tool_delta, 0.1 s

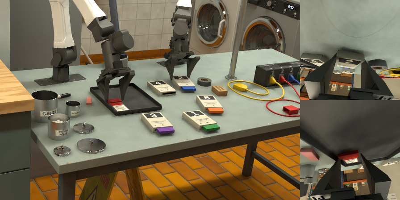R -59 692 1653, 28 82 -50, 88 -1 47, 59. L 193 696 1950, 15 84 -52, 96 0 27, 71. Camera 714, 4 38 92, 100 -10 0

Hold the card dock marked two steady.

R500500500 L500500500500500500490
